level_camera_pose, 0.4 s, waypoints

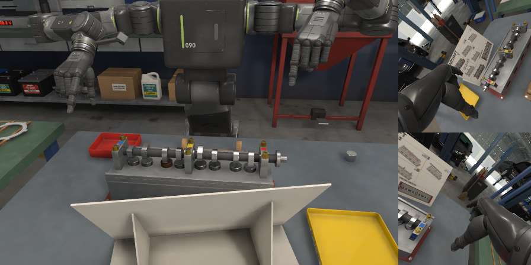R -312 305 683, -3 97 -26, -12 -26 -96, 72, tips 15 -12 123, 15 105 124, 6 44 74, -10 40 66, -21 39 60. L 236 225 651, 0 100 0, 60 0 80, 72, tips 15 12 123, 15 -105 124, 6 -44 75, -10 -40 66, -21 -39 60. Base. Camera 582, -1 50 86, 100 2 0
R422576421497597474488474404072t500500500i500500500m500500500r500500500l500500500 L559556413500600500560500580072t500500500i500500500m500500500r500500500l500500500 B500500500

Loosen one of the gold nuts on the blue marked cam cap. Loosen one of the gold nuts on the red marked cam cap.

R423577421495597475481475405055t500512501i500483497m500500501 L557559413500600500575500566054t500488501i500517497
